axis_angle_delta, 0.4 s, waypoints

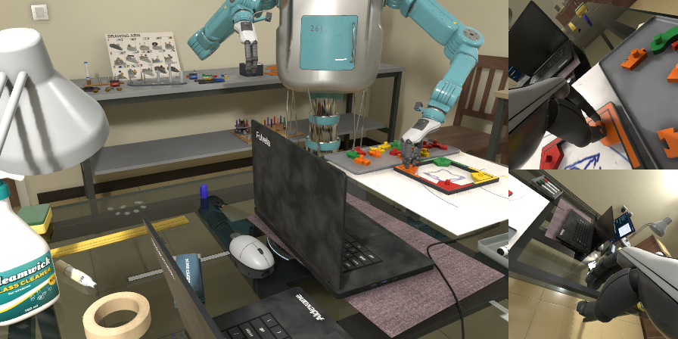R 439 -230 290, 0 0 -100, 97 26 0, 31, tips 15 24 124, 24 70 125, 6 70 125. L 499 262 27, -1 1 -100, -69 72 1, 2, tips 15 -33 124, 16 -57 125, 7 -44 71. Base. Camera 1711 6 469, -91 -16 -37, -17 99 -1

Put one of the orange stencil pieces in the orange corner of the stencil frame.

right gripper: 3.2; thumb: 0.0 0.0 0.0; index: 0.0 0.0 0.0; middle: 0.0 0.0 0.0
left position: 0.0 0.0 0.2; gripper: 0.3; thumb: 0.0 0.1 0.0; index: 0.0 -0.1 0.0; middle: 0.0 0.0 0.0
base: 0.0 0.0 0.0
